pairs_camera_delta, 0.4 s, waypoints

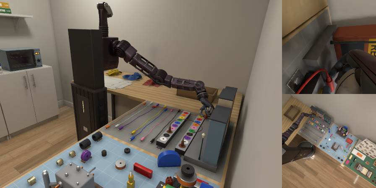R 371 140 987, -42 88 -20, 78 24 -58, 8, tips 14 25 90, 15 54 91, 5 37 62, -8 34 55, -18 33 50. Base. Camera 490, 3 -94 -35

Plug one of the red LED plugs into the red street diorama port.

position x=-1 y=+2 z=+1 rotation rx=+0.2 ry=-0.1 rz=+0.2 grip=-7 thumb thumb_x=+0 thumb_y=+4 thumb_z=+1 index index_x=+1 index_y=-7 index_z=+1 middle middle_x=+0 middle_y=+0 middle_z=+0 ring ring_x=+0 ring_y=+0 ring_z=-1 little little_x=+0 little_y=+0 little_z=+0 | base forward=+0 left=+0 turn_left=+0.0
